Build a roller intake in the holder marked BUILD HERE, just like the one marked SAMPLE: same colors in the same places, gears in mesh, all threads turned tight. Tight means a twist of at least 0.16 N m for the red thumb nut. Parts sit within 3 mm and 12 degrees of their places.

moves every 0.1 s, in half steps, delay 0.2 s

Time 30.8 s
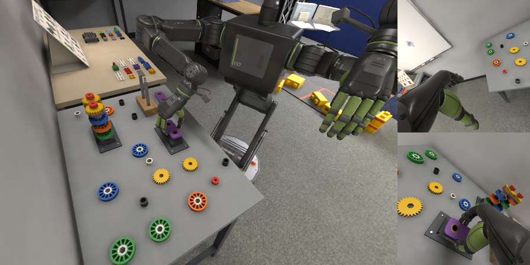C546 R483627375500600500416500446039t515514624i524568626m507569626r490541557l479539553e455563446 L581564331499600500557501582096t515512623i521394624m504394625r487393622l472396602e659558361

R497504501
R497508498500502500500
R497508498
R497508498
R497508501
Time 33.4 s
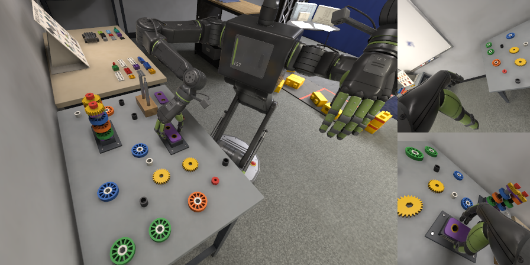C546 R483631374500600501415500447053t514508624i524577626m507577626r491541558l478539554e455566445 L581564331499600500557501582096t515512623i521394624m504394625r487393622l472396602e659558361

R501488503i499500500m499500499l501500502
R500472504t500503500
R495462509r500500502l500500502
R488462519l500500502
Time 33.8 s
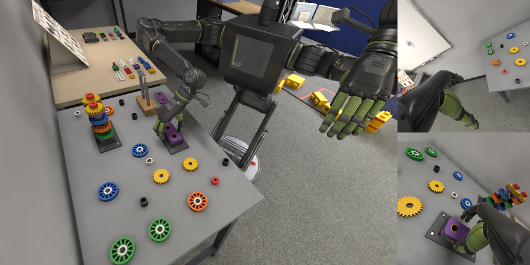C546 R483630374500600501415500447054t515512624i524581626m506581625r491540564l479539556e455565445 L581564330499600500557501582096t515512623i521394624m504394625r487393622l472396602e659558361

R483468527r499501502
R481482531l500500502
R484492526
R492496514
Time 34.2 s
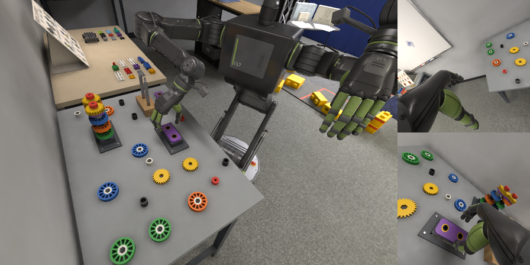C546 R480623378500600500415500447053t515512624i523581626m506581625r490540566l479539558e453561450 L581564331499600500557501582096t515512623i521394624m504394625r487393622l472396602e659558361

R497498505
hold
hold
Ri500501500m500499500
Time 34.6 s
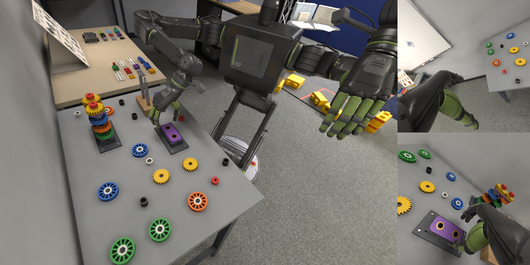C546 R478622380500600501415500447053t515512624i523581626m506581625r490541567l478539560e451561453 L581564331499600500557501582096t515512623i521394624m504394625r487393622l472396602e659558361

Rt500495501i499507501m500489496
Rt500487501i496516501m499475483
Rt500480499i494520499m499467464
Rt500481498i494517497m500474459
Rt500487498i495509497m501488468
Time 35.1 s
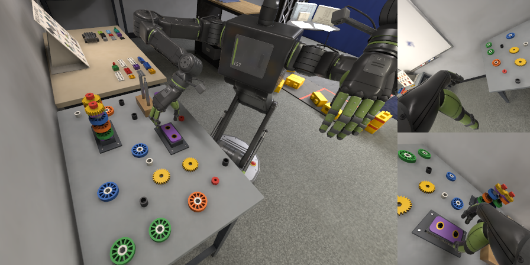C546 R478622380500600501415500447056t515507625i522589627m506569620r490541567l478539560e451561453 L581564331499600500557501582096t515512623i521394624m504394625r487393622l472396602e659558361

hold
Rm501500494
Ri500501500m500500498
hold
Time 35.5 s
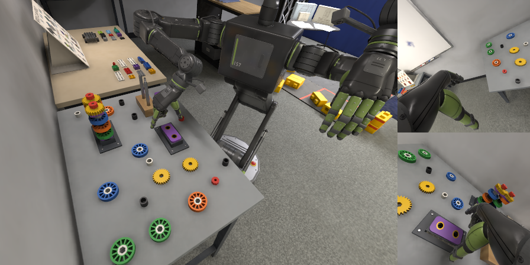C546 R478622380500600501415500447071t515488623i515605624m506544577r490541567l478539560e451561453 L581564331499600500557501582096t515512623i521394624m504394625r487393622l472396602e659558361

hold
R494482513498498499500t500503501i500496501
R486462527497494498500t500511502i500488502
R473448547495488497500t500511501
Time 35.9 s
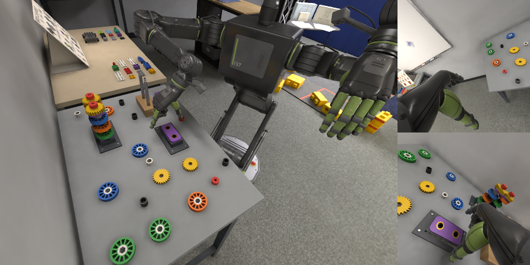C546 R478622381500600501415500447072t515488623i515606624m506544575r490541567l478539560e451561453 L581564330499600500557501582096t515512623i521394624m504394625r487393622l472396602e659558361

R464442562491482495500t500513500i500486500
R459440571491478492500t500510500i500489500
R457440574491478492500t500511500i500489500
R456440576492478490500t500513500i500488500
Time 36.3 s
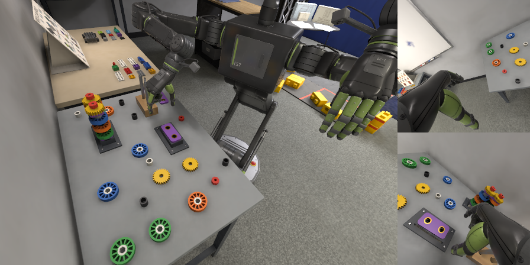C546 R472611391503600496421500438050t515502624i515590625m506544575r490541567l478539560e446558469 L581564331499600500557501582096t515512623i521394624m504394625r487393622l472396602e659558361

R456442576492478490500t500512500i500488500
R455446573492478490500t500510500i500489500
R458452568494480491500t500509500i500495500
R465464556496486495500t500499500
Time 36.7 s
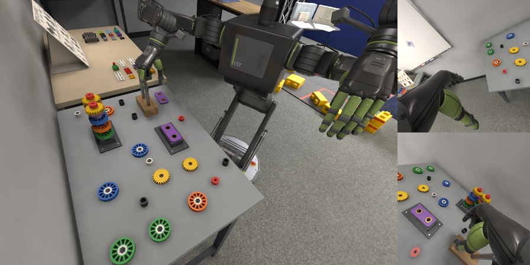C546 R462598407512599490433500426029t515516625i515576625m506544575r490541567l478539560e445561498 L581564331499600500557501582096t515512623i521394624m504394625r487393622l472396602e659558361

R476478544498490496500t500503499i500493499m500500498r500500498l501500499
R486492527t500500499i500498500m501500500r500500499l501500500
R493500512t500506499i500495499m500500499l500500499
R497504505t499502500i499502500m500500501l500500501
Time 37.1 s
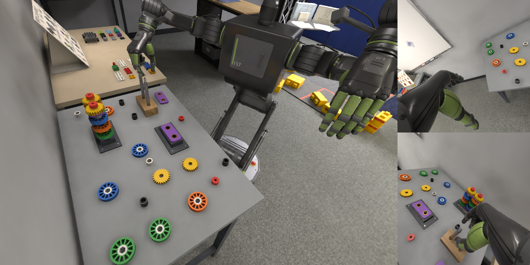C546 R456591418517598488441501419021t515520624i516570625m506544573r490541566l479539559e449566516 L581564331499600500557501582096t515512623i521394624m504394625r487393622l472396602e659558361

R499502502t500502500i500498499l500500501
Rt500498501i500502501
Rt500500501
hold
Rt500501500
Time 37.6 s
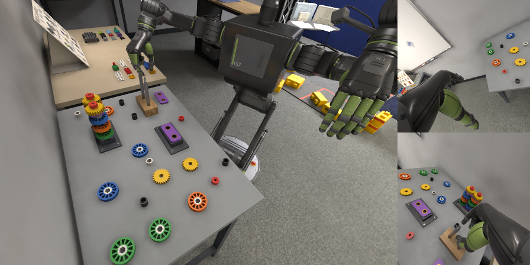C546 R455592419517598489441501419020t515522625i516570626m506543574r490541566l478539560e450566518 L581564331499600500557501582096t515512623i521394624m504394625r487393622l472396602e659558361

hold
R501498498
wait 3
R495514497500504500500
R491530492500508500500
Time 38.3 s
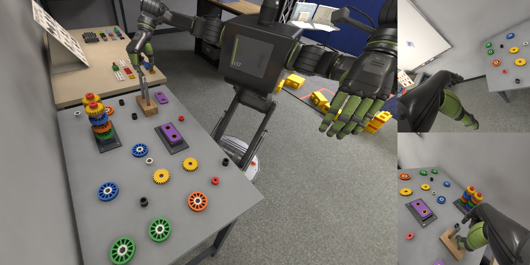C546 R455592419517598489441501420019t515523625i516571626m506543574r490541566l478539560e450566517 L581564331499600500557501582096t515512623i521394624m504394625r487393622l472396602e659558361

R492542490500508500500
R494550491498508499500
R498544496
R500532500499502502500
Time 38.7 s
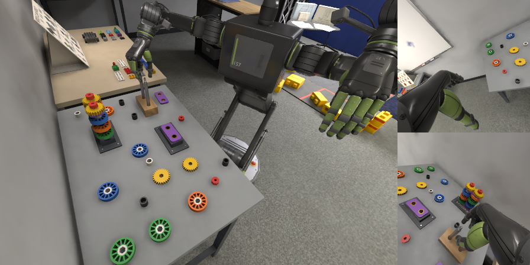C546 R453599417517598488437501423019t515523625i516570626m506543574r490541566l478539560e449567517 L581564331499600500557501582096t515512623i521394624m504394625r487393622l472396602e659558361

R500516500
hold
hold
R502498501
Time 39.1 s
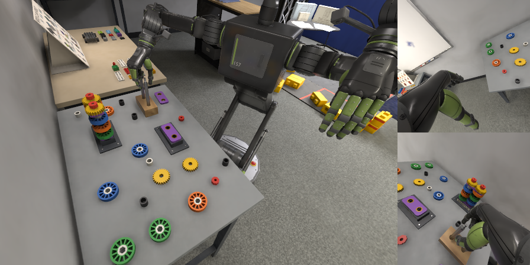C546 R453606416516598487435500424019t515523625i516570626m506543574r490541566l478539560e450569517 L581564331499600500557501582096t515512623i521394624m504394625r487393622l472396602e659558361

Rt500505500i500494500
hold
Rt500505500i500493500
Rt500505500i500493500
Rt500505500i500493500
Ri501493500
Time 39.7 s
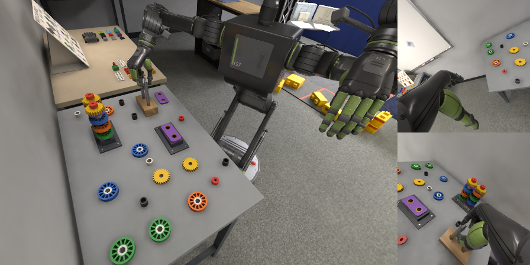C546 R453606416516598487435500424011t515528625i516564626m506543574r490541566l478539560e449569517 L581564331499600500557501582096t515512623i521394624m504394625r487393622l472396602e659558361

Rt500505500i501493500
Rt500505500i501493500
Rt500503499i500495498
Rt500508497i501490496m500500498r500500499l500500498
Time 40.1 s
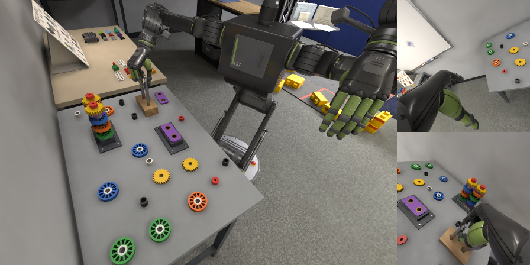C546 R453606416516598487435500424003t515532625i516557627m506543574r490541566l478539560e450569517 L581564331499600500557501582096t515512623i521394624m504394625r487393622l472396602e659558361

Rt501515495i502486494m500500497r500500497l501500497
Rt502518494i502489495m500500497
Ri502490495m500500497r500500497l501501497
Rt502517494i502491495m500500497r500500497
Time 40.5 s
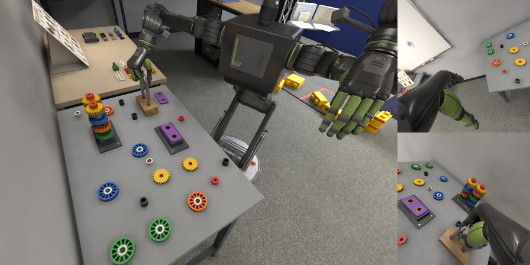C546 R453606416516598487435500424003t515530625i516552626m506544572r490540564l479539558e450569517 L581564331499600500557501582096t515512623i521394624m504394625r487393622l472396602e659558361

Rt502516495i502489495m500500497l501500498
Rt502515495i502487494m500500497r500500497l500500498
hold
Rt502514496i503485494m500500497r500501498l501498500
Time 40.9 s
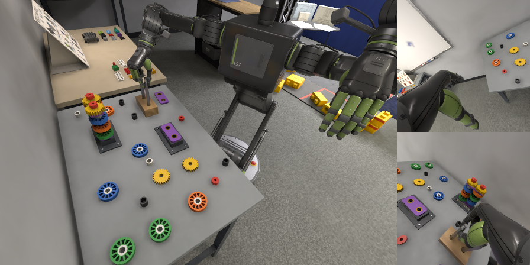C546 R453606416516598487435500424001t515533624i516556626m506544568r490540561l479540555e450569517 L581564331499600500557501582096t515512623i521394624m504394625r487393622l472396602e659558361

Rl501499500
Rl501499500
Rr500500499
Rl501499500
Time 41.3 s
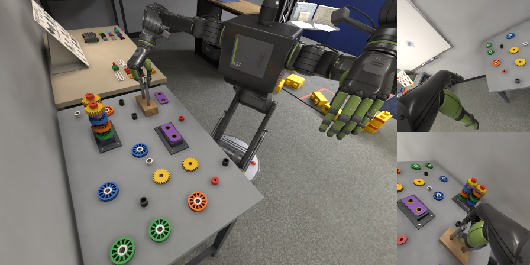C546 R453606416516598487435500424001t515533624i517556626m506544565r490541559l479539554e450569517 L581564331499600500557501582096t515512623i521394624m504394625r487393622l472396602e659558361

hold
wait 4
R500476500
R500452500
R501442498500502500500
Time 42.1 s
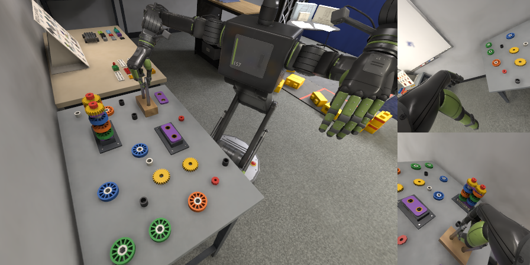C546 R453605416516598487435501424001t515533624i517556626m506544565r490541558l479538554e450569517 L581564331499600500557501582096t515512623i521394624m504394625r487393622l472396602e659558361

R506446490500504500500e494476480
R514462466500508500500
R522480441500514500500
R530496420500518500500
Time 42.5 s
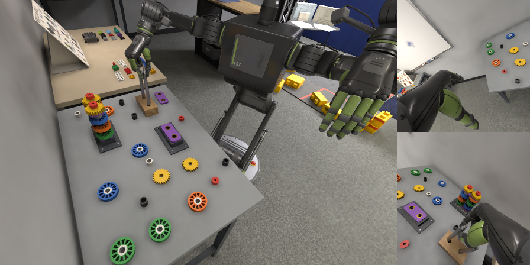C546 R453594414516598486433500425001t515533624i517556626m506544565r490541558l479538554e449566514 L581564331499600500557501582096t515512623i521394624m504394625r487393622l472396602e659558361

R537502405500520500500
R540504400500522500500e496460376
R540504400500522500500
R538502404499522502500
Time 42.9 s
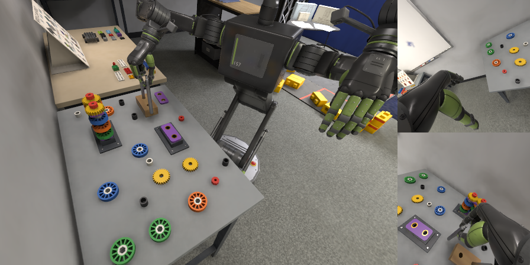C546 R460593395514598485424501435001t515533624i517556626m506544565r490541558l479538554e445559494 L581564331499600500557501582096t515512623i521394624m504394625r487393622l472396602e659558361

R537502410499520502500
R530498429500516500500
R520498449500514500500
R513498468
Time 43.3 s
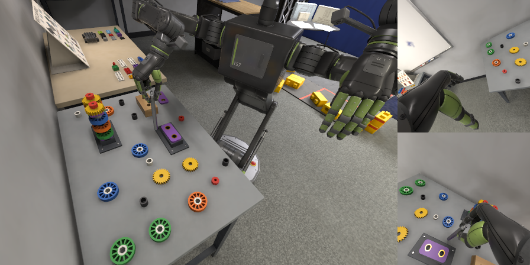C546 R469595374511598484415501448001t515533624i517556626m506544565r490541558l479538554e448552467 L581564330499600500557501582096t515512623i521394624m504394625r487393622l472396602e659558361

R507498485497504501500
R502498497
hold
hold
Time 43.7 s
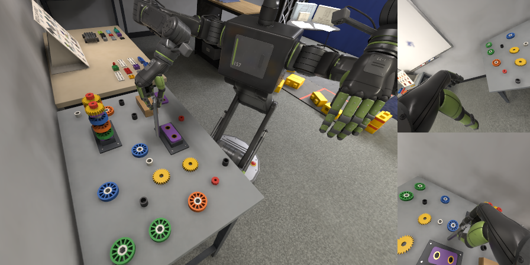C546 R471595368510598483412500453001t515533624i517556626m506544565r490541558l479538554e452551457 L581564331499600500557501582096t515512623i521394624m504394625r487393622l472396602e659558361

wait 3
R500496504
hold
R498496503
hold
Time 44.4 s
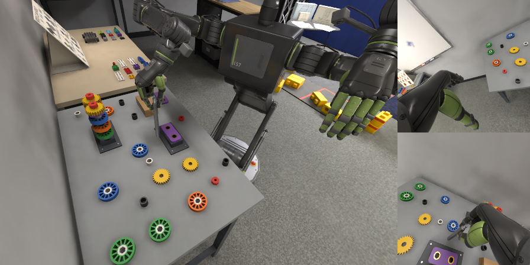C546 R471595368510598482412500453001t515533624i517556626m506544565r490541558l479538554e452551457 L581564331499600500557501582096t515512623i521394624m504394625r487393622l472396602e659558361

hold
R516498508502500501500
R536498510503502499500
R551500513504502500500
R558504512504502500500
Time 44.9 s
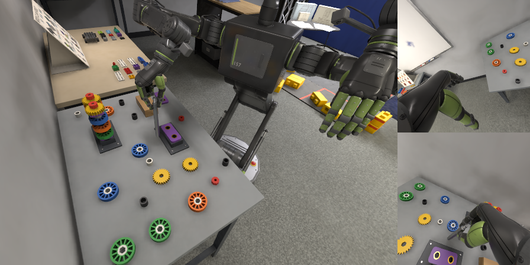C546 R472595368510598483412500453001t515533624i517556626m506544565r490541558l479538554e452551457 L581564331499600500557501582096t515512623i521394624m504394625r487393622l472396602e659558361

R549508511
R531510510502502501500
R515508507
hold
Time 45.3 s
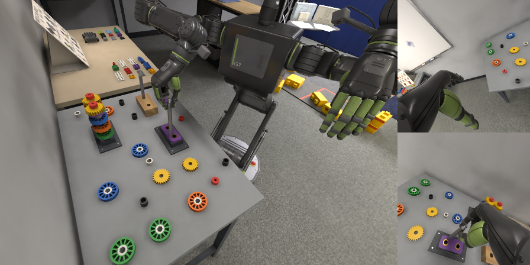C546 R484596370509598485411501454001t515533624i517556626m506544565r490541558l479538554e455549452 L581564330499600500557501582096t515512623i521394624m504394625r487393622l472396602e659558361

hold
hold
R501500503
R501504503
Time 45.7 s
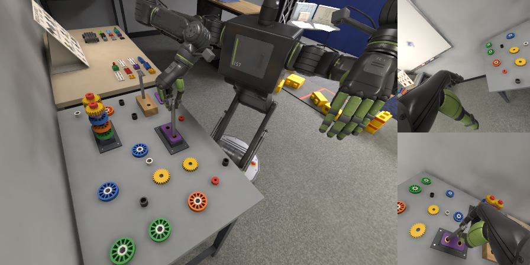C546 R485597371509599486411501455001t515533624i517556626m506544565r490541558l479538554e456549451 L581564331499600500557501582096t515512623i521394624m504394625r487393622l472396602e659558361

R501508503
R499510502
R499510502
R499508502
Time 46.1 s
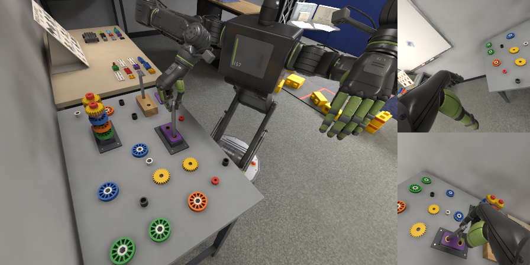C546 R486598371509599486411501455001t515533624i517556626m506544565r490541558l479538554e456550450 L581564331499600500557501582096t515512623i521394624m504394625r487393622l472396602e659558361

R500508504
R500510504
R499498502
R499496502
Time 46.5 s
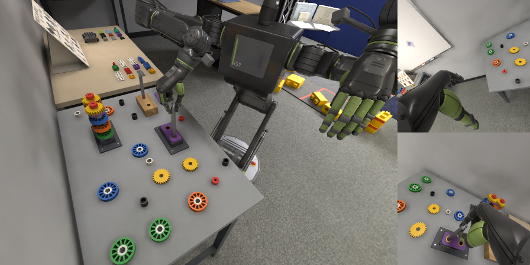C546 R486600371508599486411501455001t515534624i517556626m506544565r490541558l479538554e456551450 L581564331499600500557501582096t515512623i521394624m504394625r487393622l472396602e659558361

hold
hold
hold
hold
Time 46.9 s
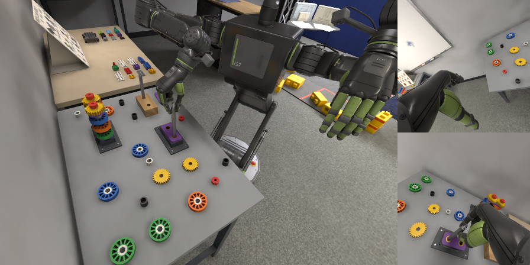C546 R485600371509599486411501455001t515533624i517556626m506544565r490541558l479538554e456551450 L581564330499600500557501582096t515512623i521394624m504394625r487393622l472396602e659558361

R500496504
R500492504
R501492503
hold
R502496501
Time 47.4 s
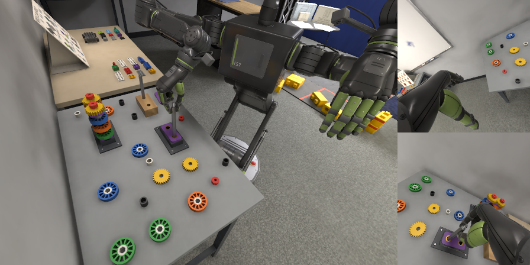C546 R486600371509599486411501455001t515533624i517556626m506544565r490541558l479538554e456550450 L581564331499600500557501582096t515512623i521394624m504394625r487393622l472396602e659558361

hold
hold
R500498504
hold
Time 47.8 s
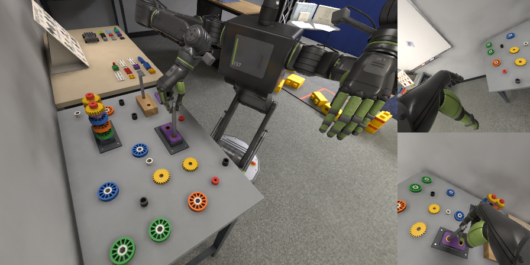C546 R486599371509599486411501455001t515533624i517556626m506544565r490541558l479538554e456550450 L581564331499600500557501582096t515512623i521394624m504394625r487393622l472396602e659558361

hold
R499500502
R499504502
R500508504
R500510504
R498512503
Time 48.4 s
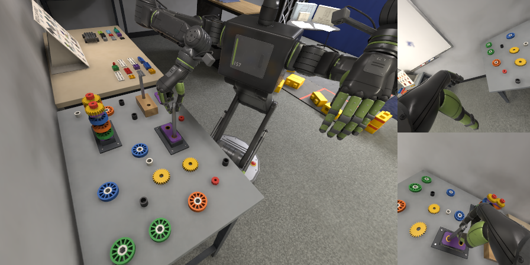C546 R486600371509599486411501455001t515533624i517556626m506544565r490541558l479538554e456550450 L581564331499600500557501582096t515512623i521394624m504394625r487393622l472396602e659558361

R498498503
hold
R499496502
hold
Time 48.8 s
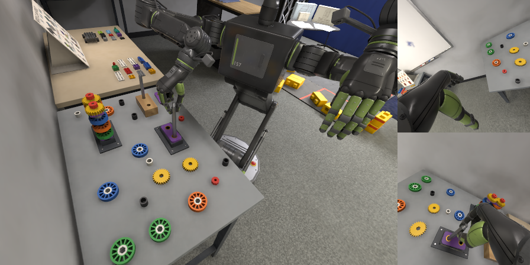C546 R486600371509599486411501455001t515533624i517555626m506544565r490541558l479538554e455551450 L581564331499600500557501582096t515512623i521394624m504394625r487393622l472396602e659558361

hold
hold
R498494503
R496492502
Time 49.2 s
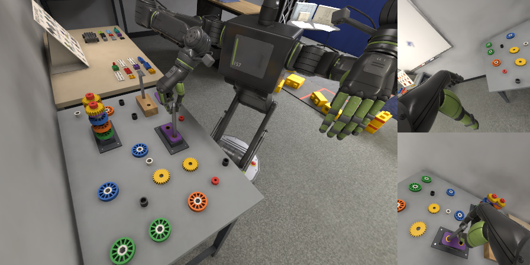C546 R486600371509599486411501455001t515533624i517555626m506544565r490541558l479538554e456551450 L581564331499600500557501582096t515512623i521394624m504394625r487393622l472396602e659558361

hold
R499496502
R499496502498498499500
hold
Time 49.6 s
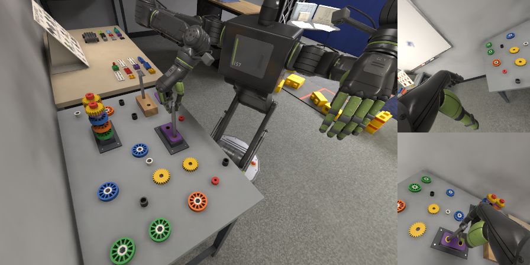C546 R485600371509599486411501455001t515533624i517555626m506544565r490541558l479538554e455550450 L581564331499600500557501582096t515512623i521394624m504394625r487393622l472396602e659558361

R500498504500500500500
hold
hold
R501500503
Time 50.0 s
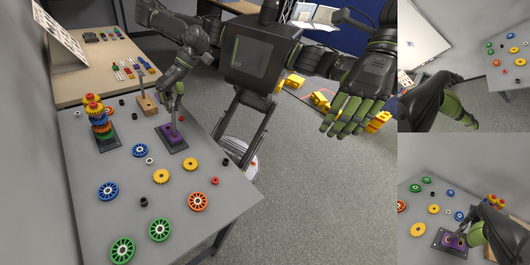C546 R485600371509599486411501454001t515533624i517555626m506544565r490541558l479538554e455550451 L581564331499600500557501582096t515512623i521394624m504394625r487393622l472396602e659558361

R501502503500502500500
R501506503
R499508502
R499508502
R500510504
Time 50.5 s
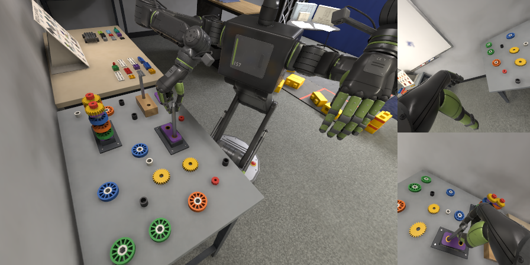C546 R485600371509599486411501455001t515533624i517555626m506544565r490541558l479538554e455551450 L581564331499600500557501582096t515512623i521394624m504394625r487393622l472396602e659558361

R500498504
hold
hold
R499498502
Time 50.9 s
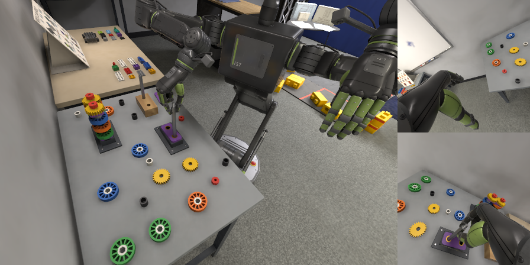C546 R486601371509599486411501455001t515533624i517555626m506544565r490541558l479538554e455551450 L581564331499600500557501582096t515512623i521394624m504394625r487393622l472396602e659558361

hold
hold
R501496503
R500492504
R498492503
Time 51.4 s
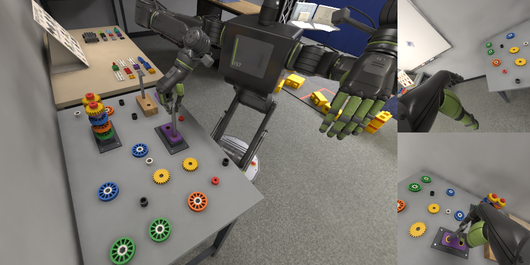C546 R485601371509599486411501455001t515533624i517555626m506544565r490541558l479538554e455551450 L581564331499600500557501582096t515512623i521394624m504394625r487393622l472396602e659558361

R498494503500498500500
R498496503
hold
hold
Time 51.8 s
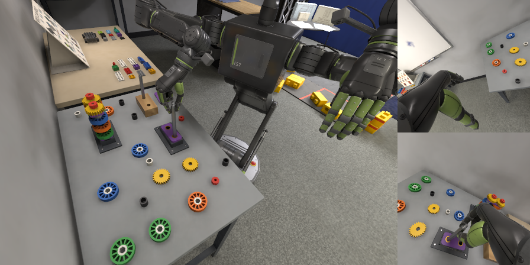C546 R485600371509599486411502455001t515533624i517555626m506544565r490541558l479538554e455551450 L581564331499600500557501582096t515512623i521394624m504394625r487393622l472396602e659558361

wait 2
R499498502
R499502502499502502500
R499508502
R501510503500500500500
R502510504
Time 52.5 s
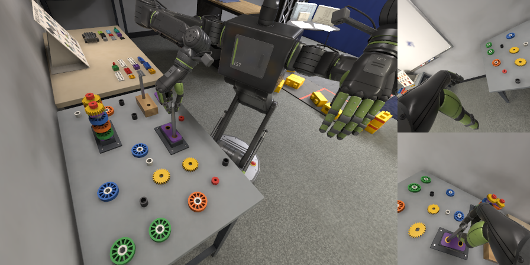C546 R485600371508599486411501455001t515533624i517555626m506544565r490541558l479538554e455551450 L581564331499600500557501582096t515512623i521394624m504394625r487393622l472396602e659558361

R499498502500500500500
R499496502
hold
hold
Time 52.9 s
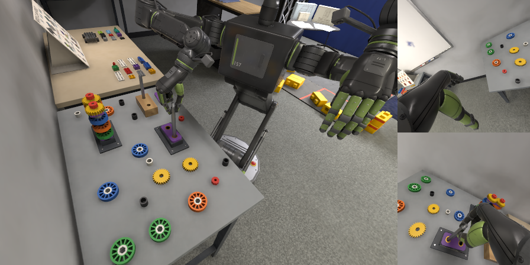C546 R485601371508599485411501455001t515533624i517555626m506544565r490541558l479538554e455551450 L581564331499600500557501582096t515512623i521394624m504394625r487393622l472396602e659558361

hold
hold
R500482504
R499466502
